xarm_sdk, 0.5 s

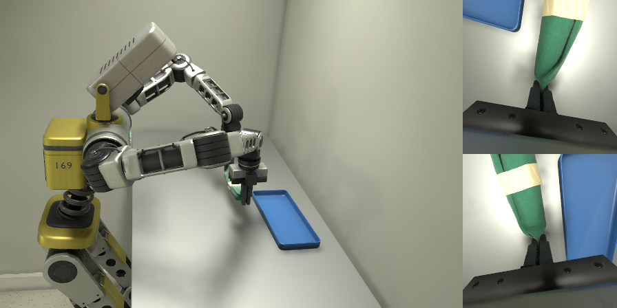R 469 -90 70, 3 0 -100, 100 9 3, 3. L 451 130 71, 3 1 -100, -100 -9 -3, 4. Base. Camera 135 -1322 795, 20 89 -41, 98 -18 9
right.set_servo_cartesian([469.3, -89.6, 70.1, 178.1, -0.1, 94.9])
right.set_gripper_position(26)
left.set_servo_cartesian([451.3, 129.8, 71.0, -178.1, 0.3, -85.0])
left.set_gripper_position(29)
base.move(0.0, 0.0, 0.0)

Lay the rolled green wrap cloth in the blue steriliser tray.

right.set_servo_cartesian([550.4, -167.4, 71.3, 172.1, 0.0, 93.8])
right.set_gripper_position(0)
left.set_servo_cartesian([537.0, 52.1, 71.8, -172.0, -0.1, -86.1])
left.set_gripper_position(5)
base.move(-0.1, 0.0, 0.0)
